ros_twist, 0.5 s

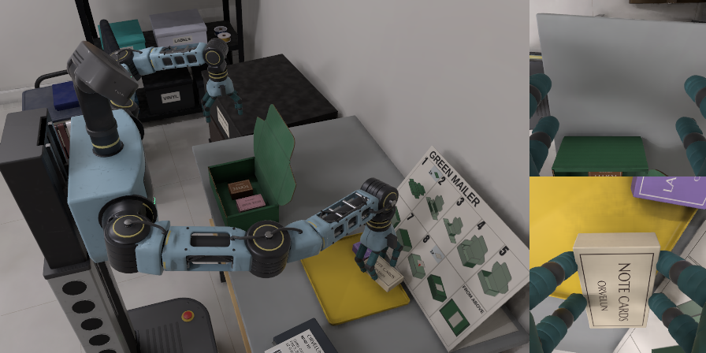R 644 -265 846, 7 -17 -98, 94 34 0, 50, tips 19 -34 131, 19 33 131, -19 32 131, -19 -33 131. L 390 408 936, 3 1 -100, 100 6 3, 95, tips 18 56 131, 19 -56 131, -19 -56 131, -19 56 131. Base. Camera 173 -907 1815, 20 72 -66, 96 -28 -2

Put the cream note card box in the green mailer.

right_twist: {linear: {x: -0.018, y: 0.010, z: 0.027}, angular: {x: 0.00, y: 0.00, z: 0.03}}
right_gripper: {position: 0.036}
right_thumb: {thumb_x: 0.000, thumb_y: 0.000, thumb_z: 0.000}
right_index: {index_x: 0.000, index_y: 0.000, index_z: 0.000}
right_middle: {middle_x: 0.000, middle_y: 0.000, middle_z: 0.000}
right_ring: {ring_x: 0.000, ring_y: 0.000, ring_z: 0.000}
left_twist: {linear: {x: 0.001, y: 0.000, z: 0.000}, angular: {x: 0.00, y: 0.00, z: 0.00}}
left_gripper: {position: 0.096}
left_thumb: {thumb_x: 0.000, thumb_y: 0.000, thumb_z: 0.000}
left_index: {index_x: 0.000, index_y: 0.000, index_z: 0.000}
left_middle: {middle_x: 0.000, middle_y: 0.000, middle_z: 0.000}
left_ring: {ring_x: 0.000, ring_y: 0.000, ring_z: 0.000}
cmd_vel: {linear: {x: 0.000, y: 0.000}, angular: {z: 0.000}}
